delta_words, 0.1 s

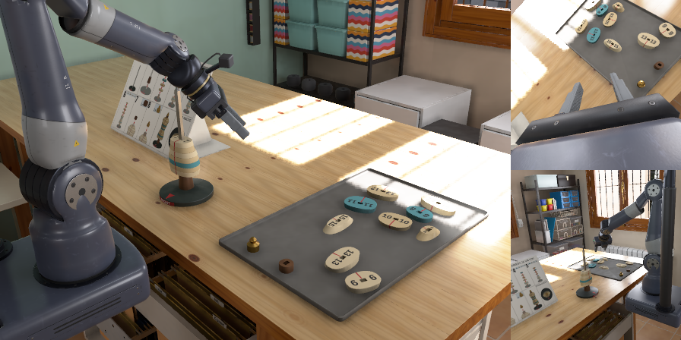R -43 419 1106, 64 77 9, 14 0 -99, 54. Base. Camera 647, -1 43 90, 100 3 0

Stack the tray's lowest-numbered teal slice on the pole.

R right 66 down 11 near 4 cw 16 B500500500
